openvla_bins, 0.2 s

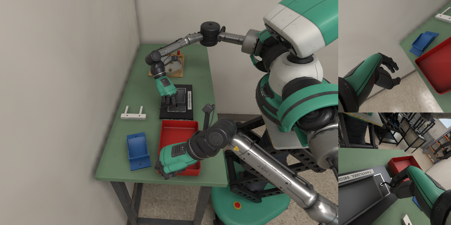R 10 -40 919, 6 73 68, 54 55 -64, 0, tips 15 38 124, 23 54 126, 7 52 126, -10 43 56, -22 41 51. L 13 167 578, 2 71 70, 100 4 -7, 21, tips 15 -29 124, 24 -65 125, 6 -64 125, -10 -40 66, -22 -39 60. Base. Camera 695, -2 -71 -71

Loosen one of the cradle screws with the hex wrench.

133 132 124 126 82 84 0 128 128 128 128 128 128 128 128 128 128 128 128 128 128 128 128 128 128 128 128 128 55 128 128 128 128 128 128 128 128 128 128 128 128 128 128 128 128 128 128
